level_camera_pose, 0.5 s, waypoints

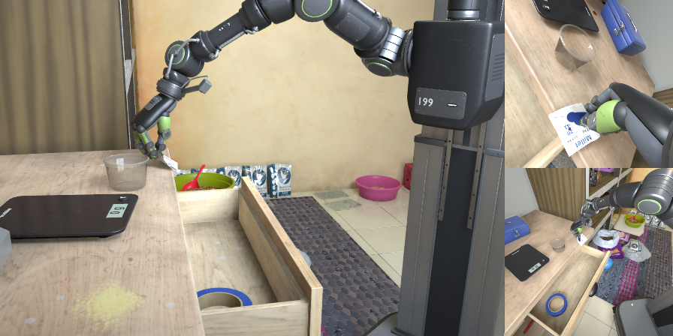R -211 282 1077, 11 98 14, -86 17 -48, 0, tips 17 44 112, 25 58 112, 7 60 114, -11 55 112, -28 56 99. Camera 473, 0 28 96, 100 0 0
R447571519511598514414517452000t500500500i500500500m500500500r500500500l500500500

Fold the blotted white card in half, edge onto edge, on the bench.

R442571518489598517411498454000t502517492i499490496m499495498r500498500
